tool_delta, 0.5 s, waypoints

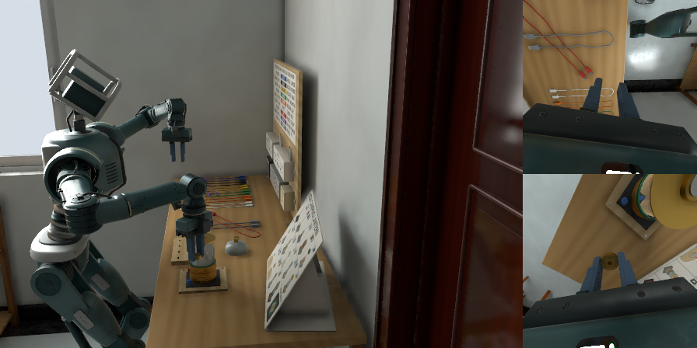R -196 649 1371, 0 100 -1, 55 1 84, 26. L -335 524 1988, 0 100 0, -99 0 14, 27. Base. Camera 805, 0 29 96, 100 1 0

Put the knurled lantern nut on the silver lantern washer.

R557587452499500461495 L500500500500501500500 B499500500
